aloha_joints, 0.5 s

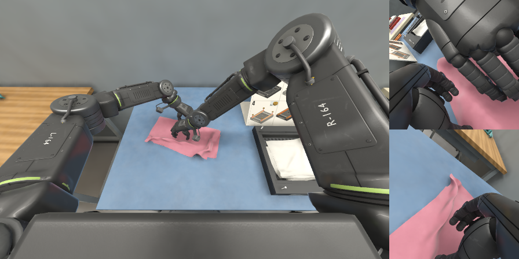R joints 110 0 -147 99 131 3 -16, 451 64 53, 0 0 -100, 27 96 0, 44, tips 13 11 104, 18 68 105, 3 68 105, -11 68 102, -23 70 92. L joints 78 24 -98 66 122 -60 -77, 539 44 53, 0 0 -100, 28 96 0, 44, tips 12 -11 104, 17 -68 105, 3 -68 105, -10 -68 103, -23 -70 91. Torso joints 773. Base. Head 0 55. Camera 127 1 582, 57 0 -82, 0 -100 0
[1.357, 0.413, -1.713, 1.161, 2.131, -1.048, -1.342, 0.55, 0.012, -0.011, 0.104, 0.017, -0.068, 0.105, 0.003, -0.068, 0.105, -0.010, -0.068, 0.103, -0.023, -0.070, 0.091, 1.927, -0.005, -2.562, 1.733, 2.285, 0.058, -0.288, 0.55, 0.013, 0.011, 0.104, 0.018, 0.068, 0.105, 0.003, 0.068, 0.105, -0.011, 0.068, 0.102, -0.023, 0.070, 0.092, 0.773, 0.000, 0.000, 0.000, 0.001, 0.960]

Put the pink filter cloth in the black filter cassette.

[1.277, 0.344, -1.706, 1.011, 2.135, -1.043, -1.442, 0.54, 0.012, -0.011, 0.104, 0.018, -0.068, 0.105, 0.003, -0.067, 0.106, -0.010, -0.069, 0.103, -0.023, -0.070, 0.092, 1.812, -0.019, -2.570, 1.693, 2.750, 0.119, -0.802, 0.55, 0.013, 0.010, 0.104, 0.017, 0.068, 0.105, 0.003, 0.068, 0.105, -0.011, 0.068, 0.102, -0.023, 0.070, 0.092, 0.774, 0.000, 0.000, 0.000, 0.001, 0.960]
